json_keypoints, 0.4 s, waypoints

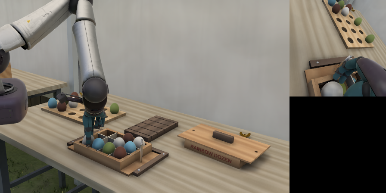R 350 -20 56, -7 1 -100, 24 97 0, 46, tips 15 16 124, 24 77 126, 7 76 125, -10 42 59, -22 40 54. Base. Camera 153 -1003 515, 37 88 -29, 93 -37 3
{"arm": {"points": [357.6, -21.7, 175.3, 341.7, -51.9, 55.6, 357.7, 12.0, 55.5], "thumb": [14.8, 15.8, 124.5], "index": [24.0, 76.8, 125.5], "middle": [6.7, 76.5, 125.1], "ring": [-9.6, 42.0, 59.2], "little": [-22.0, 40.4, 53.7]}, "base": [0.0, 0.0, 0.000]}

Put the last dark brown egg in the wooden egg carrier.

{"arm": {"points": [357.3, -7.5, 223.3, 341.9, -37.8, 103.7, 357.5, 25.8, 103.5], "thumb": [14.8, 16.5, 124.5], "index": [24.0, 76.5, 125.5], "middle": [6.7, 76.7, 125.0], "ring": [-10.1, 41.7, 63.8], "little": [-21.4, 39.4, 58.8]}}
